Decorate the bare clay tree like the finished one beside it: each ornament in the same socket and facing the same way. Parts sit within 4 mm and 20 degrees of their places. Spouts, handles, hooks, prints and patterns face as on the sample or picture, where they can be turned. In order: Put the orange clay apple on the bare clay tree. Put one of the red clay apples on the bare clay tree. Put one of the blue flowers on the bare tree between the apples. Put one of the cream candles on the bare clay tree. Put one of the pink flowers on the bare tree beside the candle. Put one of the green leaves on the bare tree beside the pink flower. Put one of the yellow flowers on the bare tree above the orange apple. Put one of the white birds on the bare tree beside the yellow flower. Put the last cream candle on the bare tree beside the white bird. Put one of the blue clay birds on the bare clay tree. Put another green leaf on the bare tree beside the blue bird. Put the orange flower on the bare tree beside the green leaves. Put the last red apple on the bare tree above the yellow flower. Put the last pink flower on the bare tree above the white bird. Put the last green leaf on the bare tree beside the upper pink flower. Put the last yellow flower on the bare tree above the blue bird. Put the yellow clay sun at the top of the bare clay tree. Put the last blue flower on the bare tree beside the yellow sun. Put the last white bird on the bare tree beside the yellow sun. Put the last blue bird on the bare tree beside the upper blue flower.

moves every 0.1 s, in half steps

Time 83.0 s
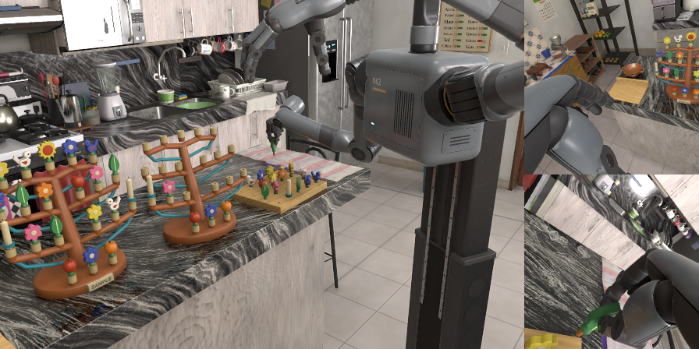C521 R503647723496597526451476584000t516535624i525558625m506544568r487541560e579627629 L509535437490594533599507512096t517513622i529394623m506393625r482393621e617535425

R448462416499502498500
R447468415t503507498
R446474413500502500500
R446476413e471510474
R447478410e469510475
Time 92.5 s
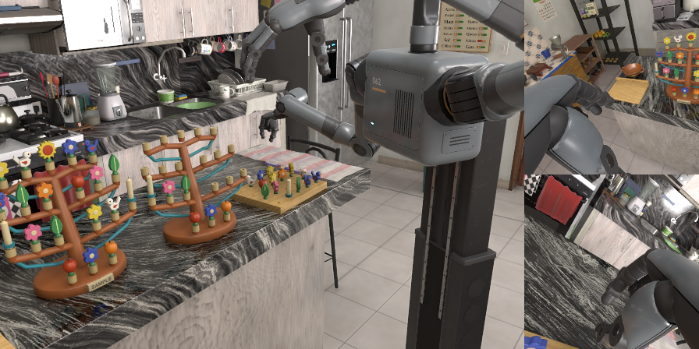C521 R499645720484598511435481574011t517527624i525566625m506543575r487540566e581624634 L509535437490594534599507512096t517513622i529394623m506393625r482393621e617535425

R509594522498496501500
R504590507
R500576500501498502500
R499558498
R499534498
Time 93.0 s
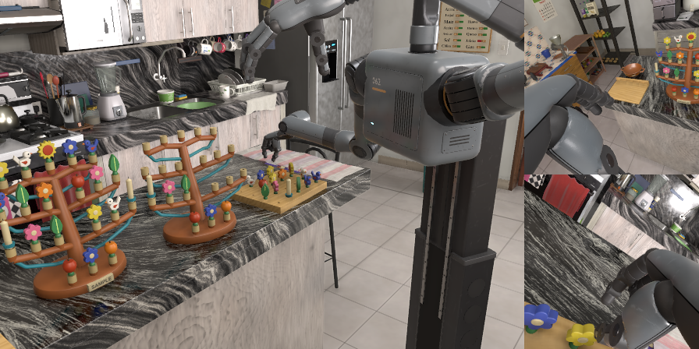C521 R500666723483598510433481572011t517527624i525566625m506543575r487540566e580625632 L508535437490594534599507512096t517513622i529394623m506393625r482393621e617535425

R500514500
R500502500
hold
hold
R499508498
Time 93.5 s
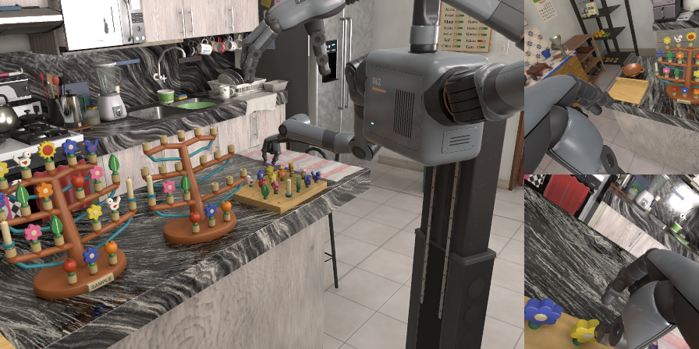C521 R500668723483598510434481572011t517527624i525566625m506543575r487540566e580626632 L509535437490594534599507512096t517513622i529394623m506393625r482393621e617535425

R499516498499498498500
R500524500
R501528502
R500530500
R502530499
